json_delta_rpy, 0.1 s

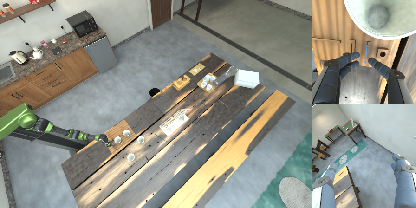R 579 -656 825, 84 -20 -51, -42 -83 -37, 126, tips 0 -75 146, 12 74 147, -12 74 147. L 468 570 94, -13 0 -99, 99 1 -13, 20, tips 0 19 145, 12 -18 146, -12 -18 146. Base. Camera 1154 931 1850, -39 24 -89, 62 78 -6

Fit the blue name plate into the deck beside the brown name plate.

{"left": {"position": {"x": -0.5, "y": 0.1, "z": 0.4}, "rotation": {"roll": -0.1, "pitch": 0.2, "yaw": 0.0}}}
